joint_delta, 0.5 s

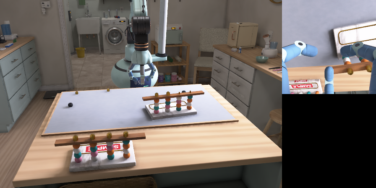R joints 14 36 78 1 61 -60, 569 -140 144, 1 0 -100, 70 71 1, 44, tips 0 -30 132, 26 15 133, -26 15 132. Torso joints 317. Base. Camera 1562 -448 516, -88 27 -38, 30 95 -1

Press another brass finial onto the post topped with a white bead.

R614421647509436479501t500500500i500500500m500500500 B500500500
